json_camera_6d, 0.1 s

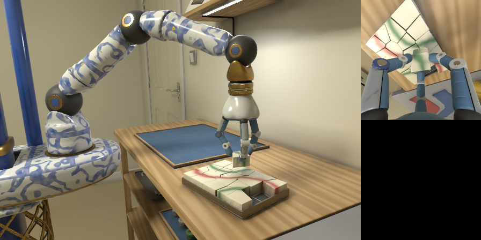R 153 83 648, 4 98 20, 85 7 -52, 37, tips 0 -27 146, 23 13 147, -22 13 146. Base. Camera 310, -4 -98 -19
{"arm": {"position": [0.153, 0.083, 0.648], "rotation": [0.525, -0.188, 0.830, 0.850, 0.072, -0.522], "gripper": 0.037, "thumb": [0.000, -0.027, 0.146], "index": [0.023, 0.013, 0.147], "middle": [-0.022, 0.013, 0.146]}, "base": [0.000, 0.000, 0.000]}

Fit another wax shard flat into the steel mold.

{"arm": {"position": [0.159, 0.101, 0.588], "rotation": [0.279, -0.195, 0.940, 0.959, 0.008, -0.283], "gripper": 0.022, "thumb": [0.000, -0.021, 0.144], "index": [0.016, 0.007, 0.144], "middle": [-0.014, 0.008, 0.143]}, "base": [0.000, 0.000, 0.000]}
